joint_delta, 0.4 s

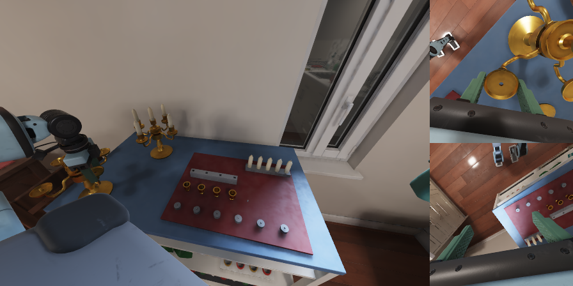R joints 139 34 -67 109 127 -115 88, 335 -147 480, 0 0 -100, 0 100 0, 110. L joints 88 114 -76 112 94 -79 -37, 256 611 183, -1 3 -100, 60 80 3, 57. Torso joints 450. Base. Head 30 36. Camera 164 44 589, 70 40 -59, 50 -87 0

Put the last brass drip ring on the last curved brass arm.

L498510491499501510488490
